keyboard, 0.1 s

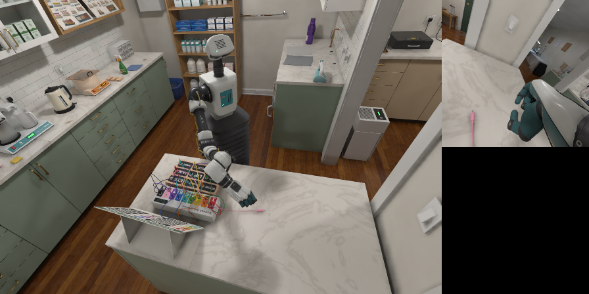R 48 847 533, 29 96 -7, 74 -27 -62, 6, tips 17 32 106, 18 62 108, 6 43 74, -10 40 66, -21 39 59. Base. Camera 1898, -6 68 73, 100 9 0

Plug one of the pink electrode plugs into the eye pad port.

> d5 f6 s1 i1 e3 j1
